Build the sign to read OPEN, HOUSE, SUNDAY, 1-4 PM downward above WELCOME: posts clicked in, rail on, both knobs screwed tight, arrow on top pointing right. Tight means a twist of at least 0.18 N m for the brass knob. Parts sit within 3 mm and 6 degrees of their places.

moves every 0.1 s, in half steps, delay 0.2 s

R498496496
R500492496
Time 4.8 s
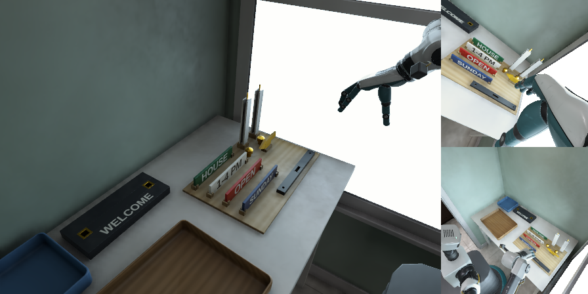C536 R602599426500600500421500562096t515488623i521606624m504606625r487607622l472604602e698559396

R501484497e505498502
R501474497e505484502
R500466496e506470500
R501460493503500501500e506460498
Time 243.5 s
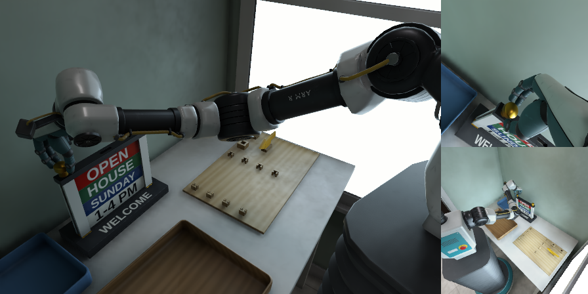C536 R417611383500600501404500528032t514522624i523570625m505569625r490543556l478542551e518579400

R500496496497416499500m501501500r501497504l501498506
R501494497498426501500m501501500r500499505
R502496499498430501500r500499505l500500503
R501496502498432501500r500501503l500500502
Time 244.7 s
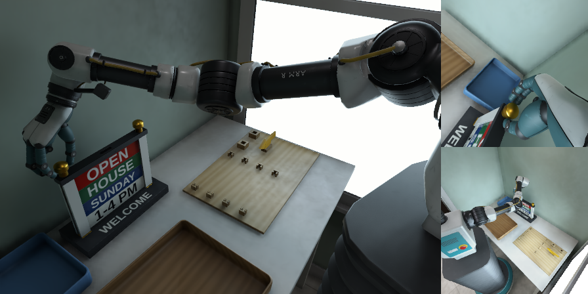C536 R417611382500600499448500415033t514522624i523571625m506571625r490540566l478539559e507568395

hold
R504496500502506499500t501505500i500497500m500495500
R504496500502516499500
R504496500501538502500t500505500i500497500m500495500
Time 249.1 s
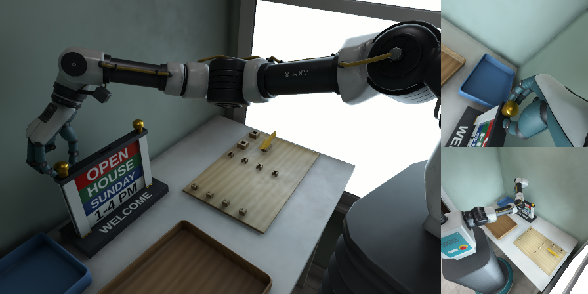C536 R417610383500600500439500421034t515522624i524571625m506571625r490541565l479539559e511568401

hold
hold
hold
R504496498501506502500t500503500i500499500m500498500
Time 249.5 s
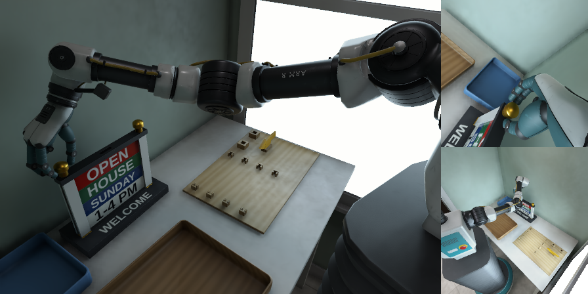C536 R417611383500600500447500415034t515522624i524571625m506571625r490540566l479539559e507568395

R504496498501516502500t500505500i500496500m500495500
R504496500500536500500t500505500
R505496502500556500500t500505500i500496500m500496500
R504496500500566500500t501505499i499499500
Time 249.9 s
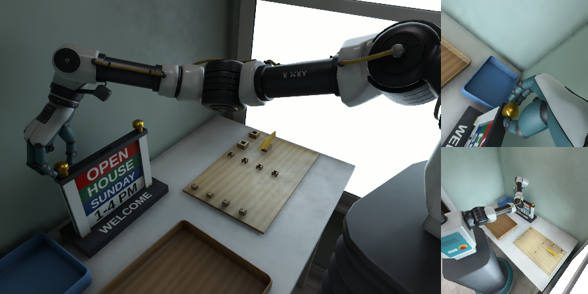C536 R417611383500600500436500423027t514525625i524568625m506567625r490540566l479539559e511568400

R506496498500568500500t502520494i498491498m500491497r500500498l500500498
R505498496500568500500t504534485i497483494m499484492r500500497
R502498495500568500500t505535484i498481493m499483491l501500497
R501496497498574501500t505532486m499483492r500500497
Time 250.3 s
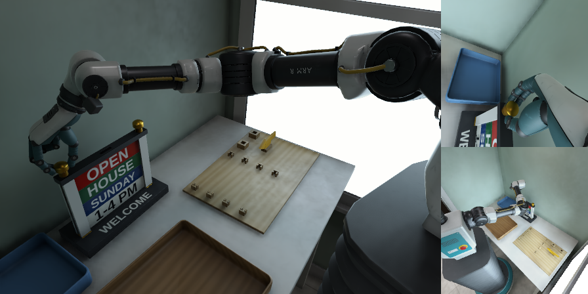C536 R418611383500600501410501457022t514529624i523567625m506566625r490540565l479539559e517565409

R501496497500586500500t505531487i498483494m500484493r500500497l501501498
R501498497500596500500t505528489i497484495m500487495l501500498
R499498498500604500500t504524492i497488497m500490497r500500497l500500498
R499498498500612500500t504519494i498490498m500492498l500500498
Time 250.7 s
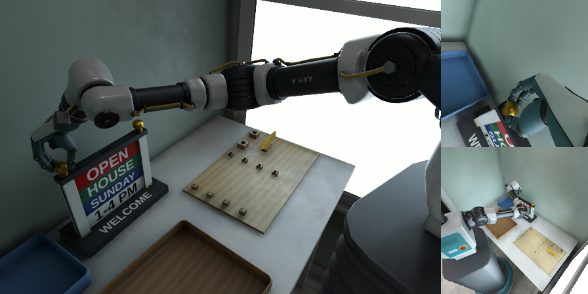C536 R418611383500600500403500523020t514530624i524566625m506564624r490540561l479540555e518577402

R499498498502614499500t503515495i498492498m500495498r500501497l500500498
R501500497501610497500t502512497i499495499m501498499r500501497l500501498
R501500497501600497500t502509498i499497499m501500500l500501498
R501498497501586497500t503508498i499498499m501501500r500501498
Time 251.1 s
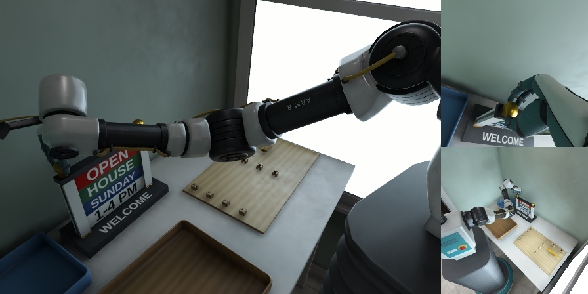C536 R418610383499600499442500581021t514528624i524565625m505563624r490540559l479540553e511587380

R503498497501568497500l500501499
R503498497502540499500t506511498m500499500r499502499
R503498497t506517496i500495499m500495499
Rt507524492i499490497m499491496r500501500
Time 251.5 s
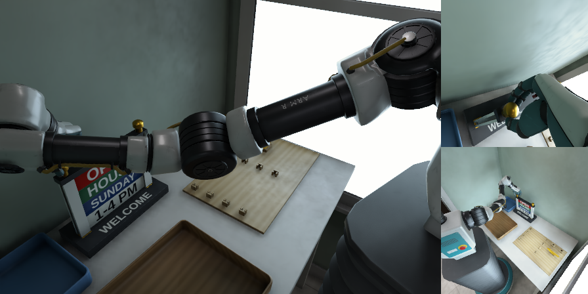C536 R417611383500600500497500600023t512527624i523565625m506565625r490542556l478541551e499577357

Rt507527491i499488497m499489496
R502498499497498499500t505517495i499492498m500493497
R502498499497492499500t501504499i500499499m501499500
R502498499499478498500t500498500i500502500m501503501r499500500
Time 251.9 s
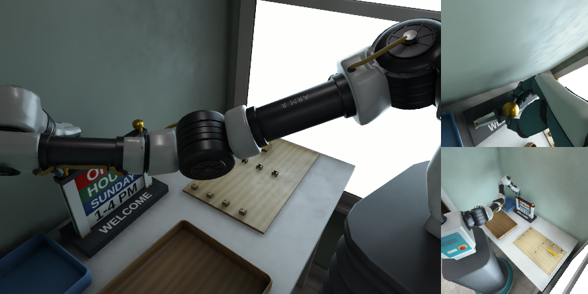C536 R418610383499600500497500600021t512528624i524565625m506563624r490543556l478542551e499577357

R502498499499450498500t500496500i500505500m500505500
R504498498499426498500t500496500i500505500m500505500
R504498500497408499500i500503500
R506496498497394499500
